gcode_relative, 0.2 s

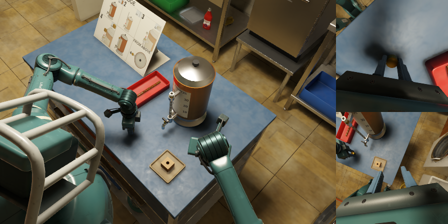R 452 -100 321, 33 26 -91, 62 -78 1, 49. L 412 276 24, 0 1 -100, 67 74 1, 29. Base. Camera 75 -329 1120, 39 43 -82, 77 -64 3

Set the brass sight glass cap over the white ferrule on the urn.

T2 G91 G1 X2.3 Y-2.7 Z37.8 A0.2 B-0.4 C0.0 S19.0
